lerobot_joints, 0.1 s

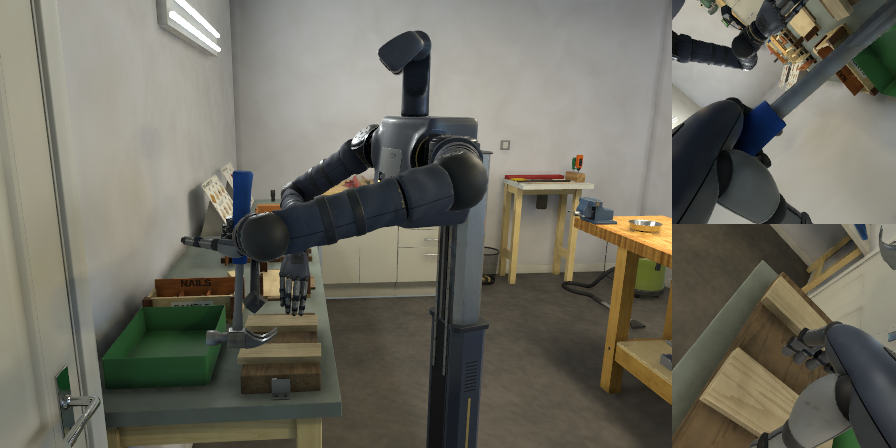R joints 47 42 -84 123 42 -51 6, 361 -28 64, 9 -2 -100, 25 97 0, 88, tips 15 -5 125, 22 99 125, 4 99 125, -12 99 121, -27 98 106. L joints 92 62 -106 74 -3 71 -21, 601 269 328, 68 -73 -6, 71 65 26, 68, tips 15 12 123, 15 -97 126, 6 -43 74, -9 -38 69, -21 -35 65. Torso joints 901. Base. Camera 680 1194 568, -32 -92 -22, -94 33 0
{"right_j1.pos": 47.4, "right_j2.pos": 42.1, "right_j3.pos": -83.9, "right_j4.pos": 123.3, "right_j5.pos": 41.8, "right_j6.pos": -51.4, "right_j7.pos": 6.4, "right_grip.pos": 92, "right_thumb_x.pos": 15.1, "right_thumb_y.pos": -4.8, "right_thumb_z.pos": 124.6, "right_index_x.pos": 21.5, "right_index_y.pos": 98.7, "right_index_z.pos": 125.2, "right_middle_x.pos": 4.2, "right_middle_y.pos": 98.5, "right_middle_z.pos": 125.2, "right_ring_x.pos": -12.4, "right_ring_y.pos": 98.9, "right_ring_z.pos": 121.4, "right_little_x.pos": -27.3, "right_little_y.pos": 97.8, "right_little_z.pos": 105.7, "left_j1.pos": 91.9, "left_j2.pos": 62.4, "left_j3.pos": -106.5, "left_j4.pos": 73.5, "left_j5.pos": -3.0, "left_j6.pos": 70.7, "left_j7.pos": -20.8, "left_grip.pos": 70, "left_thumb_x.pos": 15.1, "left_thumb_y.pos": 12.2, "left_thumb_z.pos": 123.0, "left_index_x.pos": 15.1, "left_index_y.pos": -97.4, "left_index_z.pos": 125.9, "left_middle_x.pos": 6.2, "left_middle_y.pos": -43.4, "left_middle_z.pos": 74.4, "left_ring_x.pos": -9.4, "left_ring_y.pos": -37.9, "left_ring_z.pos": 69.4, "left_little_x.pos": -21.1, "left_little_y.pos": -34.5, "left_little_z.pos": 65.4, "t1.pos": 901.0, "forward.pos": 0.0, "left.pos": 0.0, "turn_left.pos": 0.0}

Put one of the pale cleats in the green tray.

{"right_j1.pos": 46.9, "right_j2.pos": 42.2, "right_j3.pos": -84.1, "right_j4.pos": 122.9, "right_j5.pos": 41.4, "right_j6.pos": -50.9, "right_j7.pos": 6.3, "right_grip.pos": 92, "right_thumb_x.pos": 15.3, "right_thumb_y.pos": -4.5, "right_thumb_z.pos": 124.3, "right_index_x.pos": 20.7, "right_index_y.pos": 98.5, "right_index_z.pos": 125.3, "right_middle_x.pos": 4.2, "right_middle_y.pos": 98.6, "right_middle_z.pos": 125.2, "right_ring_x.pos": -12.4, "right_ring_y.pos": 99.1, "right_ring_z.pos": 121.3, "right_little_x.pos": -27.6, "right_little_y.pos": 99.2, "right_little_z.pos": 105.4, "left_j1.pos": 92.9, "left_j2.pos": 62.7, "left_j3.pos": -107.8, "left_j4.pos": 72.5, "left_j5.pos": -3.5, "left_j6.pos": 72.3, "left_j7.pos": -19.1, "left_grip.pos": 71, "left_thumb_x.pos": 15.1, "left_thumb_y.pos": 12.0, "left_thumb_z.pos": 123.1, "left_index_x.pos": 15.9, "left_index_y.pos": -97.3, "left_index_z.pos": 126.1, "left_middle_x.pos": 6.2, "left_middle_y.pos": -45.4, "left_middle_z.pos": 70.4, "left_ring_x.pos": -10.0, "left_ring_y.pos": -43.0, "left_ring_z.pos": 60.5, "left_little_x.pos": -20.6, "left_little_y.pos": -41.5, "left_little_z.pos": 55.1, "t1.pos": 905.2, "forward.pos": 0.1, "left.pos": 0.0, "turn_left.pos": 0.0}
